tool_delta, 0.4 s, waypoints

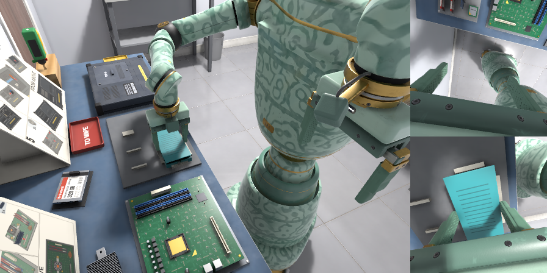R -93 546 564, 1 100 1, 91 -2 41, 77. L 193 285 255, 0 100 0, -40 0 92, 110. Base. Camera 588, 1 68 73, 100 -2 0

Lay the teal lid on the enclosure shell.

R499500507500500500491 L500500500 B500500500
